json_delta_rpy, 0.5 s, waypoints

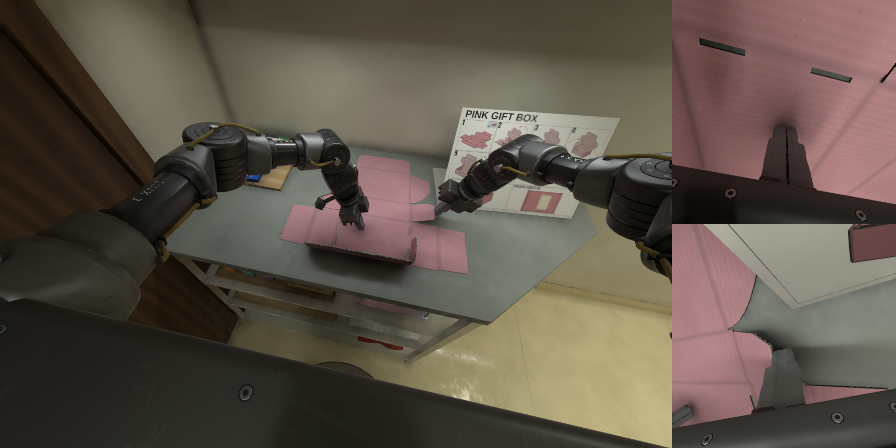R 670 -203 33, 14 33 -93, -1 -94 -33, 0. L 575 29 17, 0 -34 -94, 100 0 0, 0. Base. Head 11 54. Camera 117 15 651, 57 12 -81, 20 -98 0

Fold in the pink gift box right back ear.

{"right": {"position": {"x": 0.9, "y": 63.7, "z": 29.1}, "rotation": {"roll": 0.7, "pitch": -3.4, "yaw": -1.1}}, "left": {"position": {"x": -0.6, "y": -1.8, "z": -13.1}, "rotation": {"roll": 0.0, "pitch": 0.4, "yaw": -0.1}, "grip": 0.05}, "head": {"pan": -0.1, "tilt": 0.0}}
